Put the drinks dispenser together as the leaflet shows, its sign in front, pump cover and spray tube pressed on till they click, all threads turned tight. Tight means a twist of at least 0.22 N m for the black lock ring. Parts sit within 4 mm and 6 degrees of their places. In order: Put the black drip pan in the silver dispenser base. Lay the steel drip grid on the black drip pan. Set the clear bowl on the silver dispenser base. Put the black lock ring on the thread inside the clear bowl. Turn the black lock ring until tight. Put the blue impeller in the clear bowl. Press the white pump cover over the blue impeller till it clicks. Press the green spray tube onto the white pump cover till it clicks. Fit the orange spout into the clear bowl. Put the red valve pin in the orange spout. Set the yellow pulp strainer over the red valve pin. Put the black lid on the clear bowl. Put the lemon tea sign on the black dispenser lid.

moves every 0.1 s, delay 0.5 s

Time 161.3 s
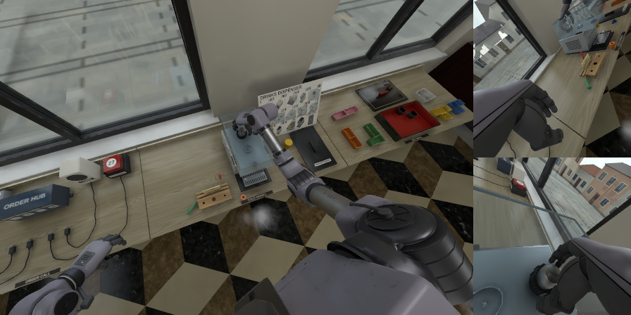C567 R505686367502600500407502538066t515506624i524587625m505587626r489540566l473537559e557643286 L383676228500600500482500402031t515476624i522431626m505431625r487430622l467430610e410614132

R500509498
R500504499
R500501500500500500500
hold
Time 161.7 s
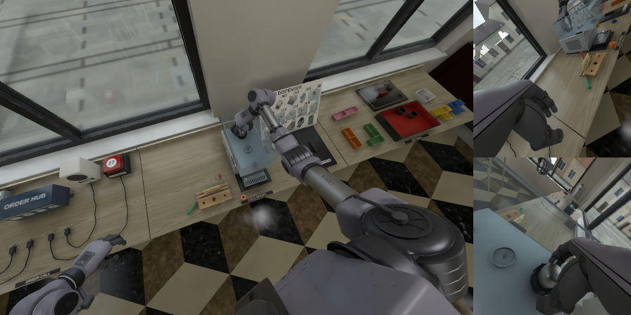C567 R505687368500600501408501462066t515506624i524587625m505587626r489540566l473537559e547629304 L383676228500600500482500402031t515476624i522431626m505431625r487430622l467430610e410614132

hold
Rt500501500i500499500m500499500
Rt500505500i500495500m500495500
R500500501
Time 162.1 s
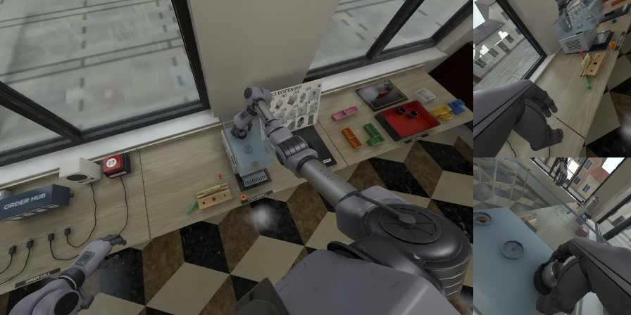C567 R504690368500600500413500451066t515506624i524587625m505587626r489540566l473537559e543624307 L383676228500600500482500402031t515476624i522431626m505431625r487430622l467430610e410614132

Rt500505500i500495500m500495500
Rt500505500i500501500m500500499
Ri500501500
Rt500504500m500501500
Rt500504500
Rt500504500
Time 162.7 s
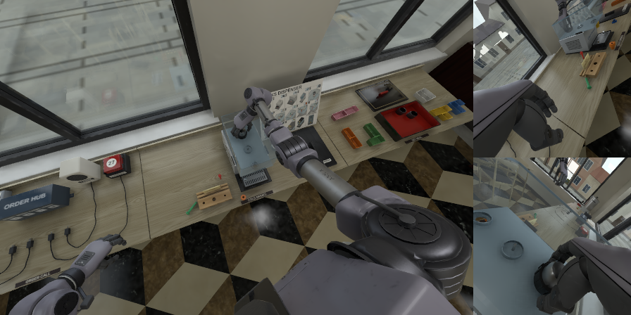C567 R504690368500600500413500451060t515510624i524584625m505585626r489540566l473537559e543624307 L383676228500600500482500402031t515476624i522431626m505431625r487430622l467430610e410614132

Rt500501500i500499500
Rt500508499i500494500m500494499r500500499l500501499
Rt501517497i499489500m500490498r500500497l500500497
Rt501522495i499487499m500488497
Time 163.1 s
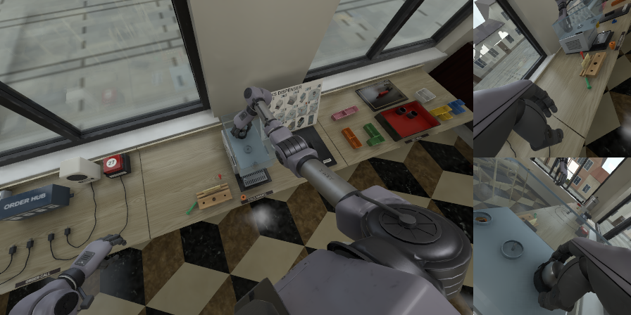C567 R504690368500600500413500451056t515515624i524586625m505586626r489540566l473537559e543624307 L383676228500600500482500402031t515476624i522431626m505431625r487430622l467430610e410614132

Rt501520496m500489498r500500497l500500498
Rt501521496i499487499m500487498r500500497l500500498
Rl500500498
Rr500500497l500500498
R500500501500506500500m500488498l500501498
R500500501500513500500r500501497l500501498
